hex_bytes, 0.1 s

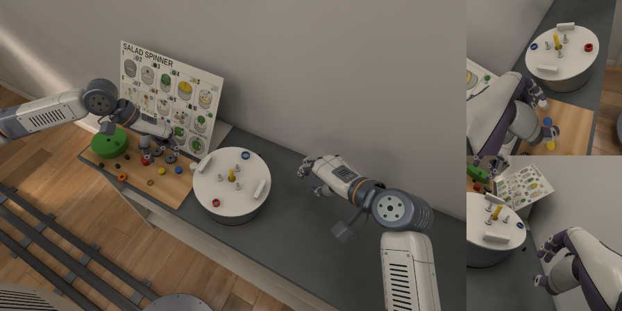R 177 555 289, -18 94 30, -48 -35 81, 27, tips 15 26 124, 24 68 126, 6 68 125, -9 40 66, -21 39 60. L -213 593 394, 0 96 -27, -97 -6 -23, 34, tips 15 -11 124, 15 -77 125, 6 -44 74, -10 -40 66, -22 -39 59. Base. Camera 753, -2 83 55, 100 2 0

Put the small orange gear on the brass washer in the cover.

800800800800800800B9E8008008008008008008008008008008008008008008007708F98677D18738A1BCC8007B78018008377FE8007F67D38008017F280B7F67E1800800800
